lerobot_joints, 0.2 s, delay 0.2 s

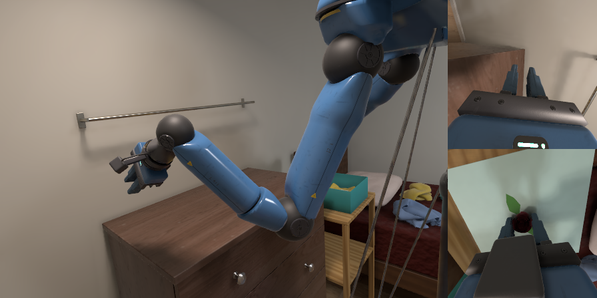R joints 33 49 20 8 -60 -37, 612 -535 46, 20 0 -98, 0 -100 0, 39. L joints 52 18 122 35 -94 -130, 493 542 381, 81 12 -58, 59 -15 79, 22. Torso joints 717. Base. Camera -112 800 558, 70 -69 -18, -71 -70 -10
{"right_j1.pos": 33.4, "right_j2.pos": 49.3, "right_j3.pos": 19.8, "right_j4.pos": 7.7, "right_j5.pos": -59.6, "right_j6.pos": -36.6, "right_grip.pos": 41, "left_j1.pos": 52.2, "left_j2.pos": 18.5, "left_j3.pos": 122.1, "left_j4.pos": 34.8, "left_j5.pos": -94.1, "left_j6.pos": -129.8, "left_grip.pos": 23, "t1.pos": 717.2, "forward.pos": 0.0, "left.pos": 0.0, "turn_left.pos": 0.0}

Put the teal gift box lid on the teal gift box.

{"right_j1.pos": 33.3, "right_j2.pos": 46.5, "right_j3.pos": 27.4, "right_j4.pos": 7.3, "right_j5.pos": -64.4, "right_j6.pos": -35.8, "right_grip.pos": 35, "left_j1.pos": 52.3, "left_j2.pos": 18.5, "left_j3.pos": 122.1, "left_j4.pos": 34.8, "left_j5.pos": -94.2, "left_j6.pos": -129.8, "left_grip.pos": 23, "t1.pos": 717.2, "forward.pos": 0.0, "left.pos": 0.0, "turn_left.pos": 0.0}
